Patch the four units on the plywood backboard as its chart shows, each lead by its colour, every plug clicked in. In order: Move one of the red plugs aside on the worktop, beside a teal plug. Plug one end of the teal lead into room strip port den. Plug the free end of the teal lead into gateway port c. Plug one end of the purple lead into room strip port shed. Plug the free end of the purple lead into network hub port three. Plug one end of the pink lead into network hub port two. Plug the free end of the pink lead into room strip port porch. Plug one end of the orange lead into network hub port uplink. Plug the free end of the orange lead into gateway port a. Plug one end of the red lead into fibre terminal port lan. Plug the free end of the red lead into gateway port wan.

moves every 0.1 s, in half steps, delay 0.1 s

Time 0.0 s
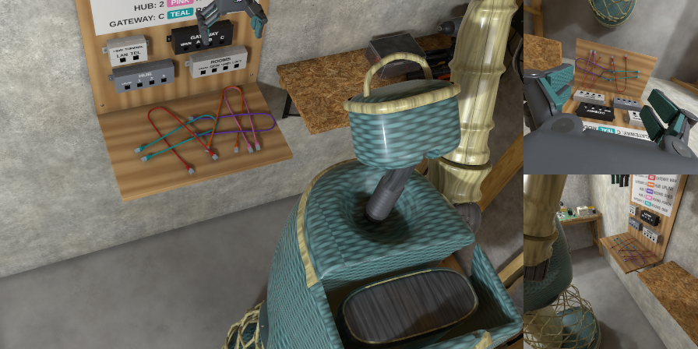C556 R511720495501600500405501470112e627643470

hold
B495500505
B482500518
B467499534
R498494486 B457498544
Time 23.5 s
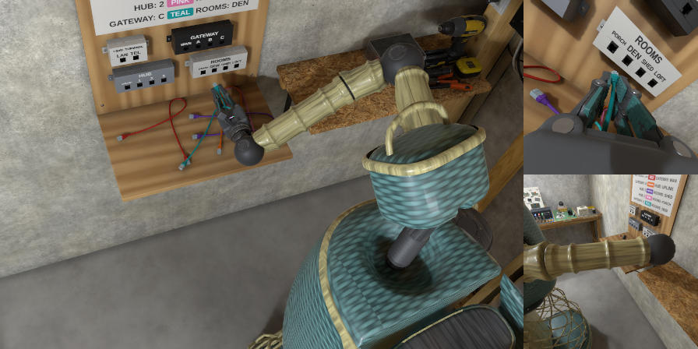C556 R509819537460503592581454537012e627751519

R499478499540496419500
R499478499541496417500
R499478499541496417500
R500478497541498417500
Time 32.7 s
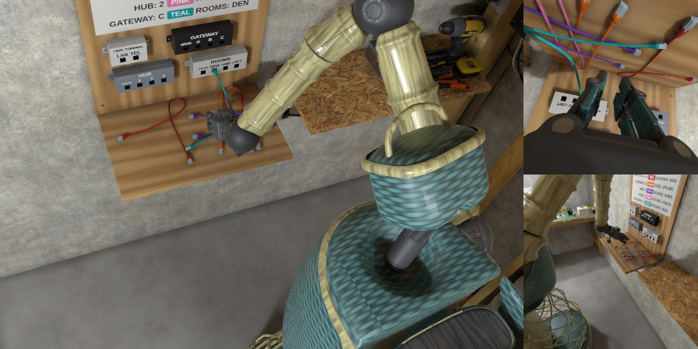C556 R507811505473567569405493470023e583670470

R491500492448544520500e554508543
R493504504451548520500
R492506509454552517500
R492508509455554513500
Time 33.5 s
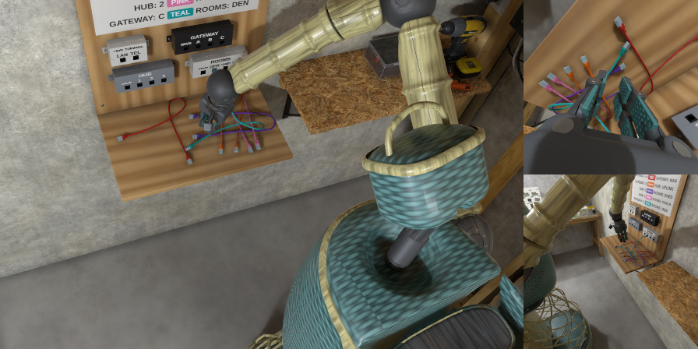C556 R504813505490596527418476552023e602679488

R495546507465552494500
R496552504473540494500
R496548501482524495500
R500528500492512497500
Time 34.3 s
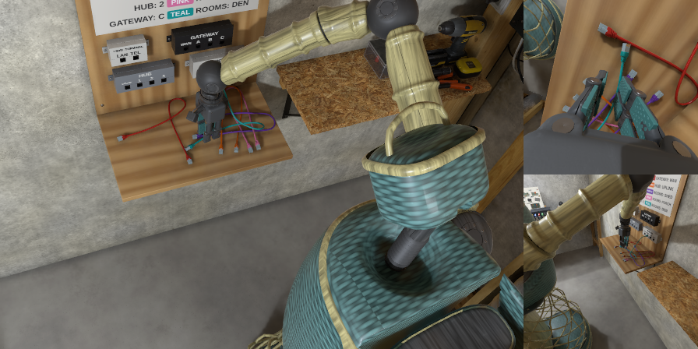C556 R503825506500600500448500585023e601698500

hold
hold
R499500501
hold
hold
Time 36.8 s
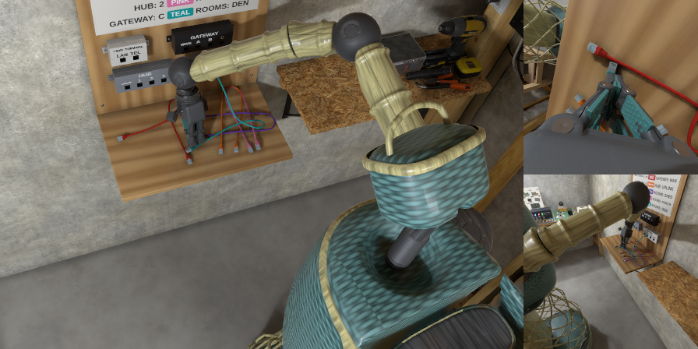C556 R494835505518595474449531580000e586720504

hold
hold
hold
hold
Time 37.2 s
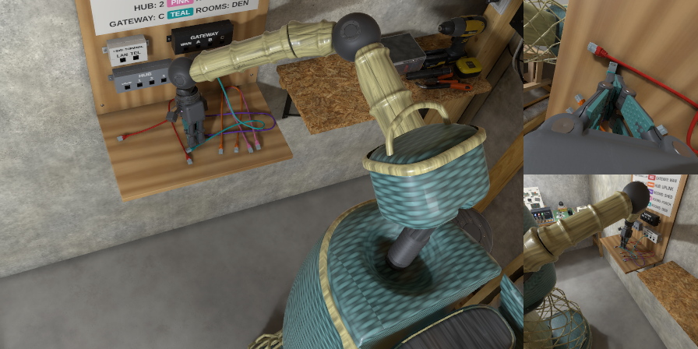C556 R494835505519595475449531580000e586720504

R499496501503500500500
hold
R500496500503500500500
hold
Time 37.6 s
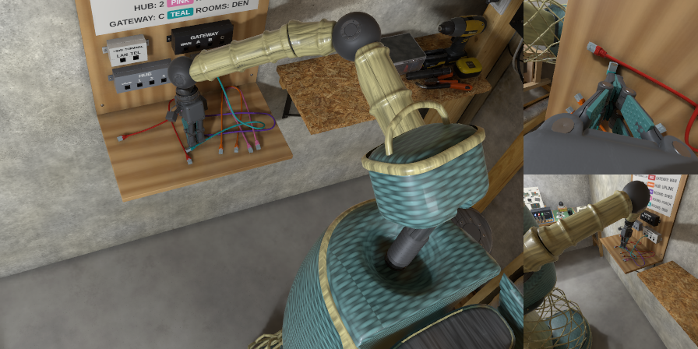C556 R493834505519595476449530580000e586719503

hold
R499500499
R500500500
R500498500501500501523
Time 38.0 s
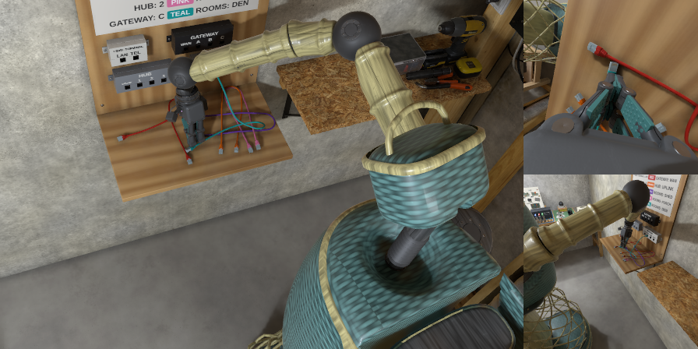C556 R493834505519595476449530580000e586719503

R503488500512494505500
R506478497524488508500
R506472497531486510500
R506474497529486509500
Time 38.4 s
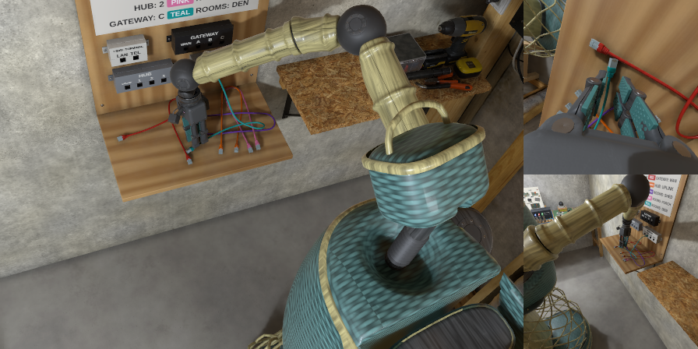C556 R494831505515598489443518580023e587713502

R504484499518490505500
hold
hold
hold
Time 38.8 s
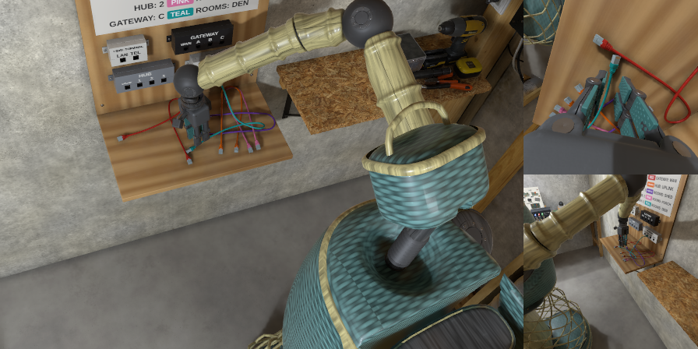C556 R495829505512599501438507578023e588704498

hold
hold
hold
R492502497493500490500
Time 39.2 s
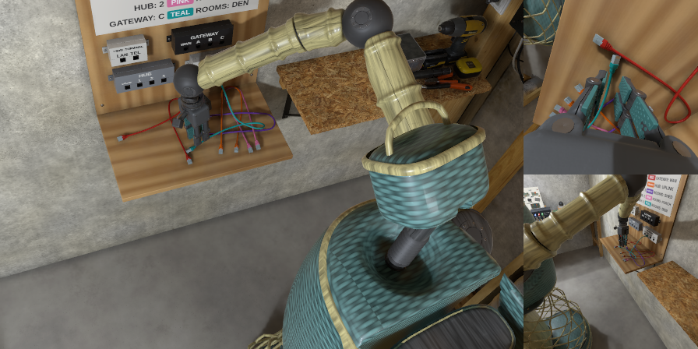C556 R495828505512599501438507578023e588704498

R485506492487500479500
R488518489487500482500
R498526491492500491500
R507528496
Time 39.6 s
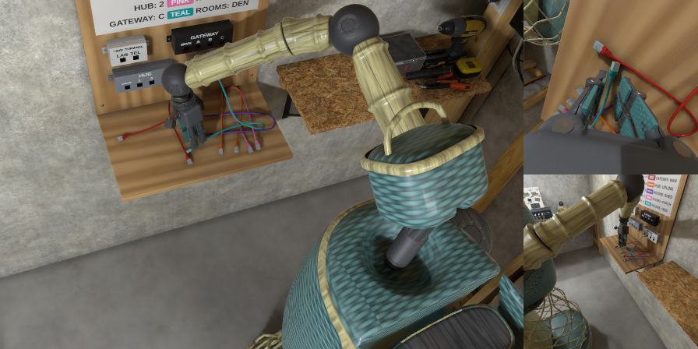C556 R493831503523597493439520577023e582710498

R509526498
R503518497
hold
hold
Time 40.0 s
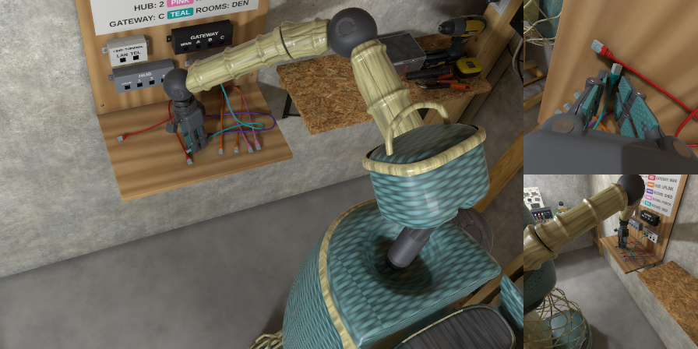C556 R494835503523597492440521577023e581713499

R500504497499500499477
Re493498495
hold
hold
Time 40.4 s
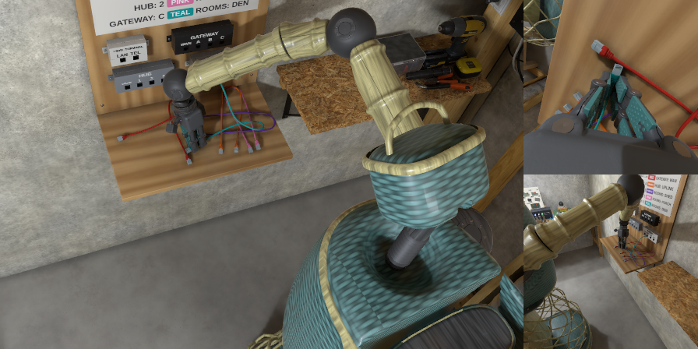C556 R494835503524597492440521577012e581713498

hold
hold
hold
hold
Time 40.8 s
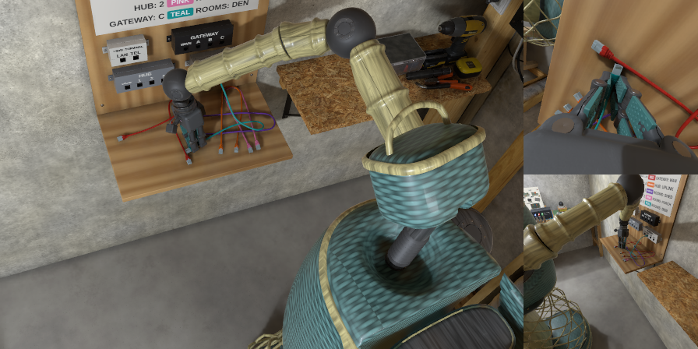C556 R494835503524597492440521577012e581713498

Re511516512
Re524538527
R501502501e532550533
Re532556533
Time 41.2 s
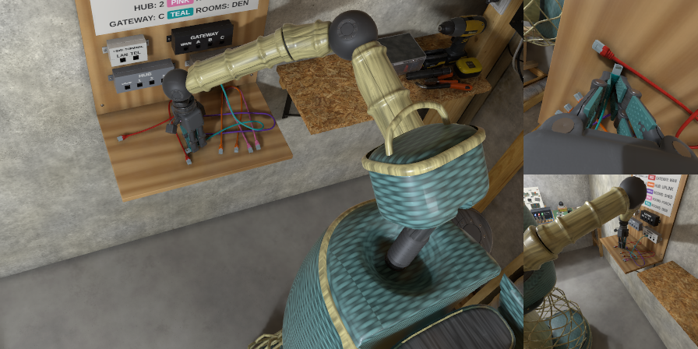C556 R494835503524597492440521577012e583716501

Re529556530
Re527558527
Re519542518
hold
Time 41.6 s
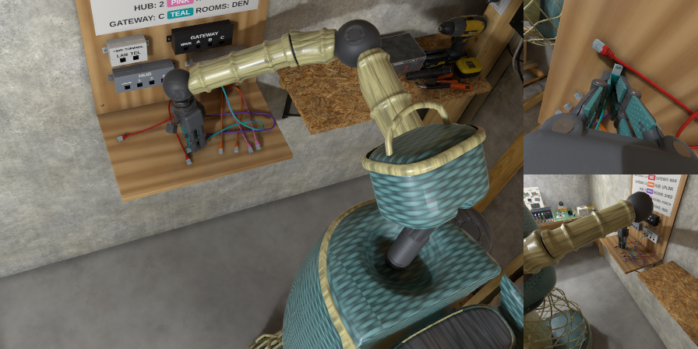C556 R494835503524597492440521577012e590728507

R500502500
hold
hold
R500478500511504506500
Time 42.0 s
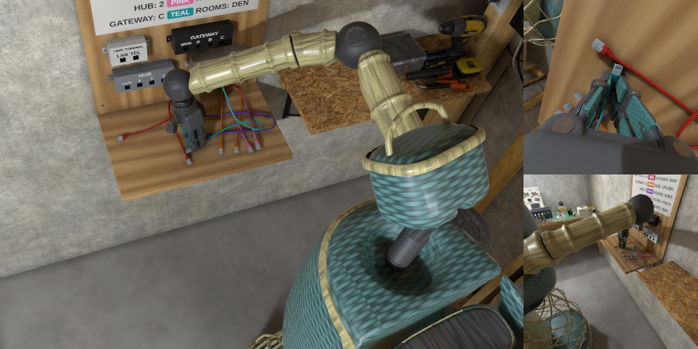C556 R494835503524597492440521577012e591730508

R500454503523512514500
R505432514531528520500
R516426526533546522500
R522432539528556523500
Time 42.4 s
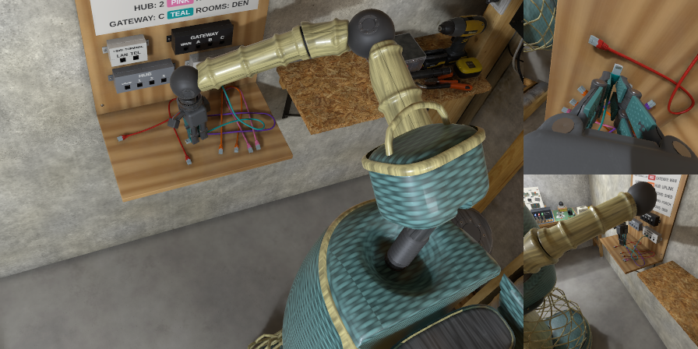C556 R495825505513599507451500587012e595719507

R524444545524560524500
R526450547520564525500
R526450544518564527500
R527452545517564528500
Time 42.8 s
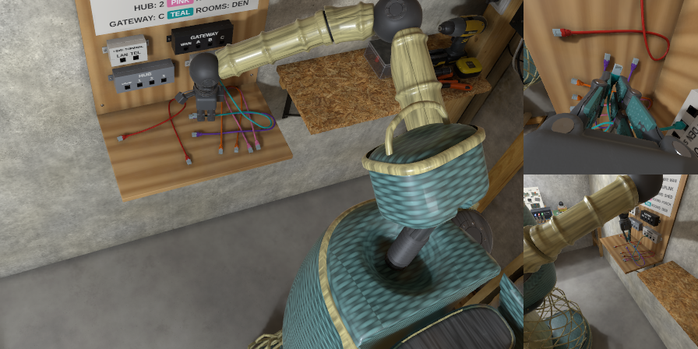C556 R501813515502598521498479598012e606704505

R527452545515564529500
R527452548514562533500
R526452547512560535500e554468495
R527452545511560536500
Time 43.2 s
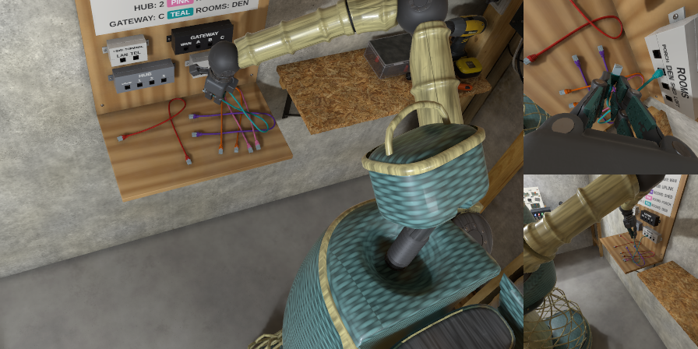C556 R507802525492594534548473584012e617694502

R526452547509560537500
R521454548506558540500
R516460550505554539500
R503476548504540531500
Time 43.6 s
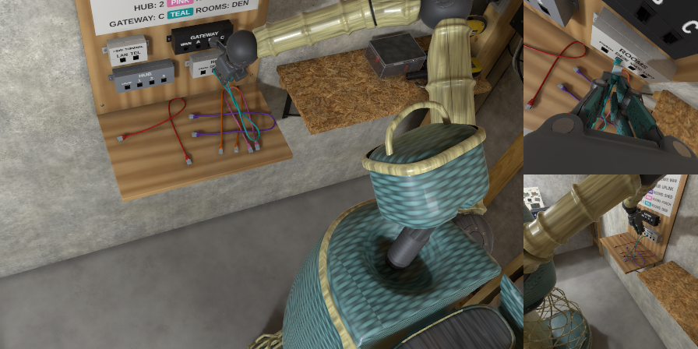C556 R512792535484588545584489553012e628688501

R493490541504526523500
R492498524502514511500
hold
R499498499503500500500
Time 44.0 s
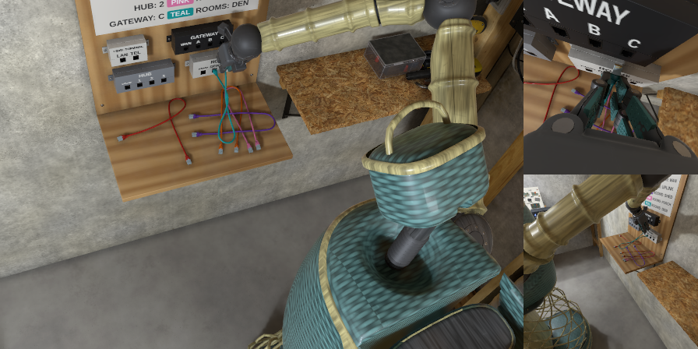C556 R511790543480584550593500537012e631689501

hold
R500500500500500500500
hold
hold
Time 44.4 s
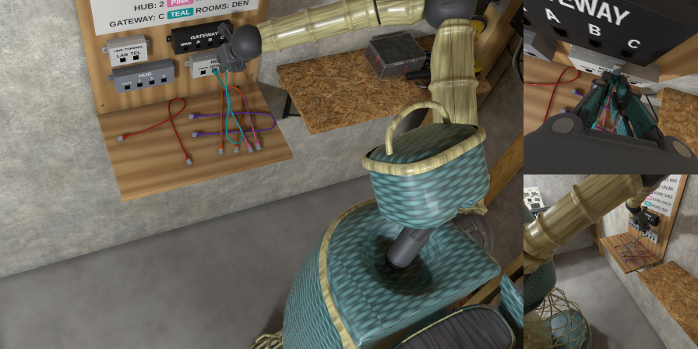C556 R511790543480584551593500537012e631689501

hold
hold
hold
hold
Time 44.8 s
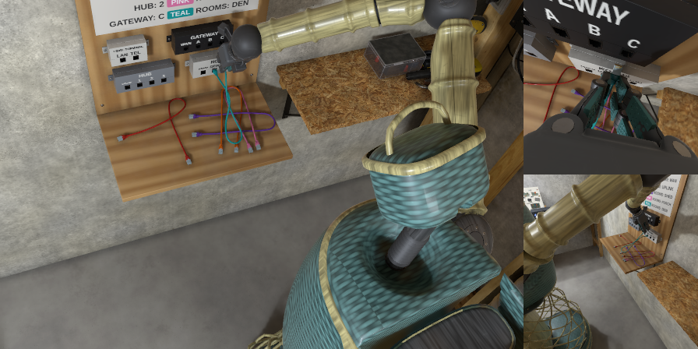C556 R511790543480584551593500537012e631689501

hold
hold
hold
hold
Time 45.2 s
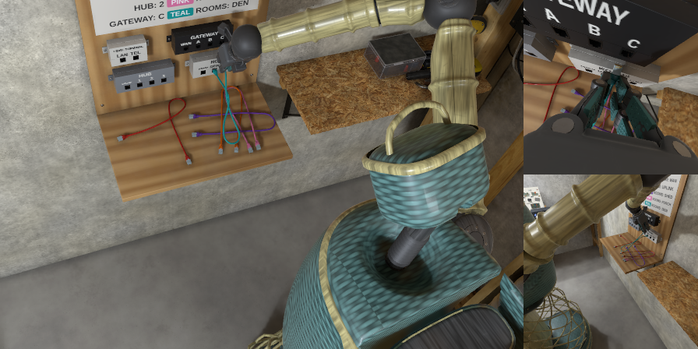C556 R511790543480584551593500537012e631689501

hold
hold
hold
R496496514
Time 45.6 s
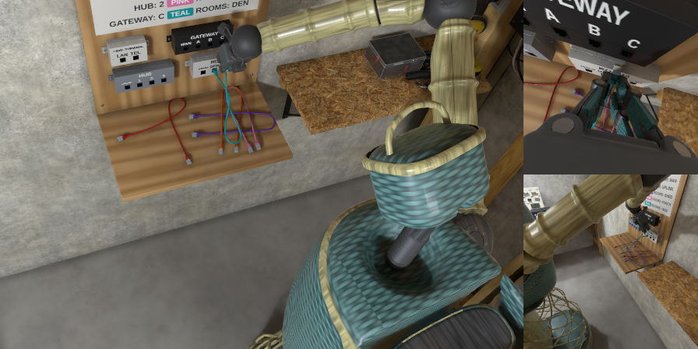C556 R511790543480584551593500537012e631689501

R491492526503500500500
R493490519512500505500
R498490504522500510500
R502494496533500513500
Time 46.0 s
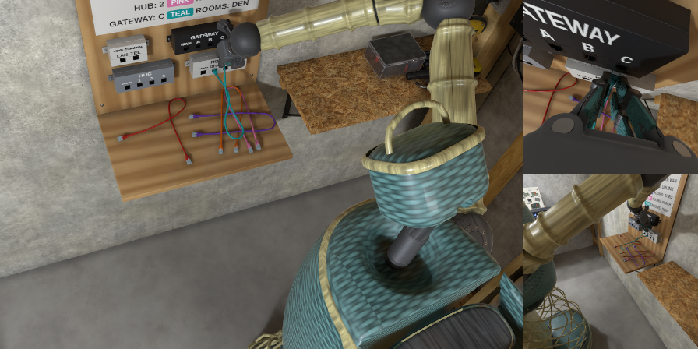C556 R510789547478580555593500537012e630689501

R502496496542500516500
R502496496546500518500
R502496496547500520500
R500496497547500520500
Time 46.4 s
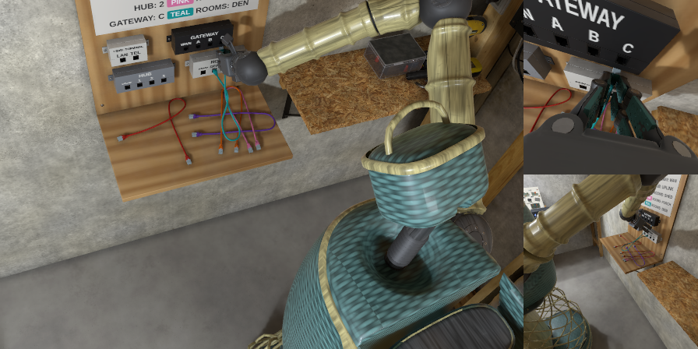C556 R511790546470558576593499537012e628688501

R499496499546500521500
R499494499544500519500
R500494497540500518500
R500490497535500515500
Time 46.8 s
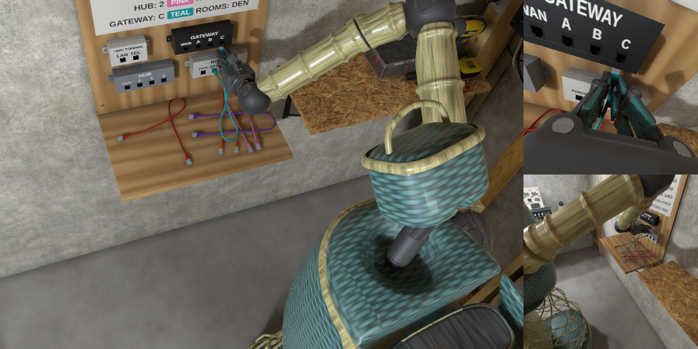C556 R510791547465530589593500537012e623697505

R500488497528500513500
R499486496518500508500
R500488494
R502494493
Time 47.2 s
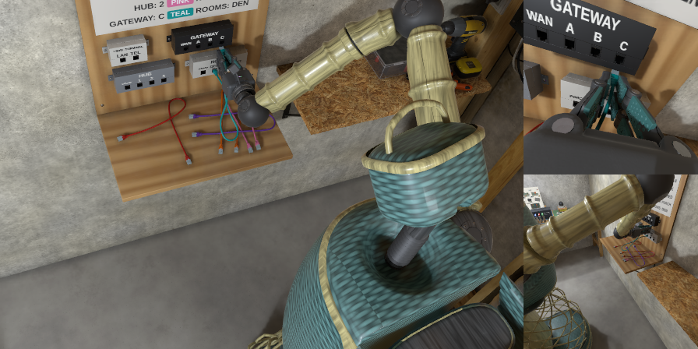C556 R510791547463511592593500537012e619702507

R505500488
R508506476
R510510472
R508508485
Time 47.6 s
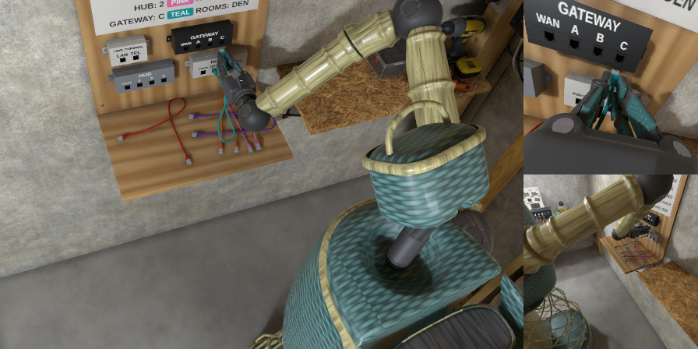C556 R511791544462509592593500538012e618703507

hold
R500502500
hold
hold
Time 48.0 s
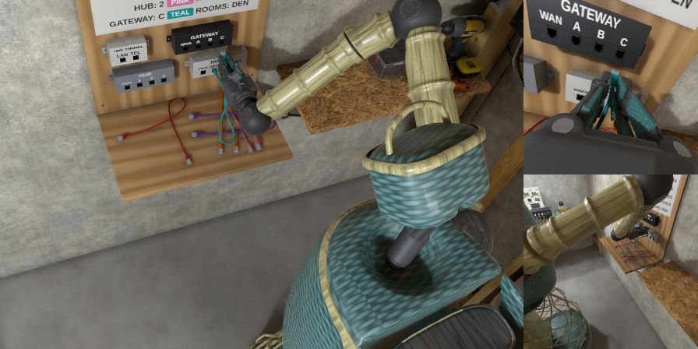C556 R512792543463509592593500537012e618703507

hold
hold
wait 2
R503486495484498491500
R508472491467494481500
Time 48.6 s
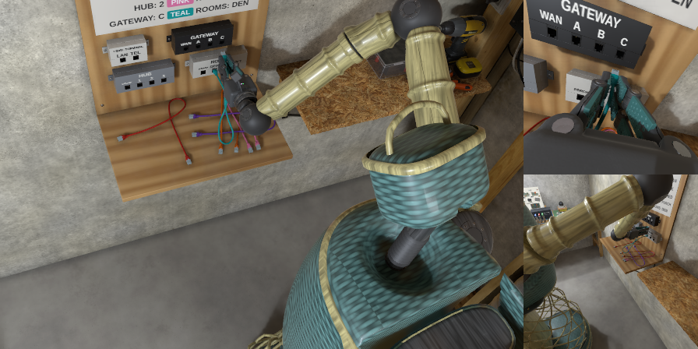C556 R512792543463509592593500537012e618703507

R511458485456490478500e572422470
R509458484453488478500e570418461
R508464485457488479500
R505470488464488484500
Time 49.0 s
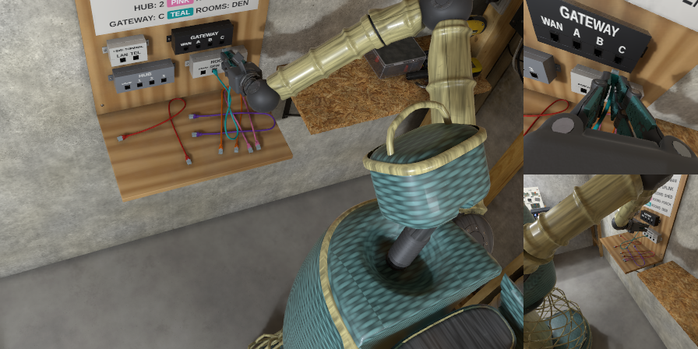C556 R514786540461540583590498543012e631689501

R502480493478492490500
hold
hold
hold
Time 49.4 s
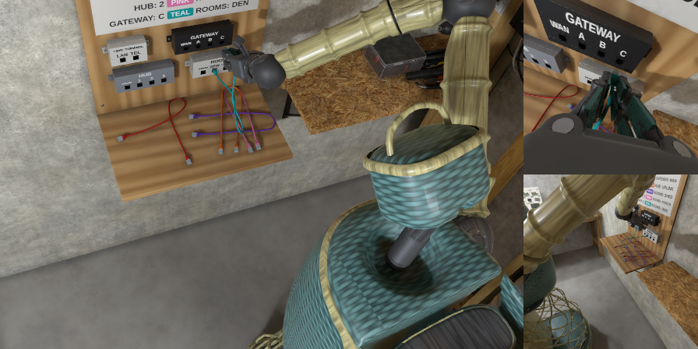C556 R515781538460557572587499548012e637681497

hold
R495498510
R492500521501500501500
R489502523
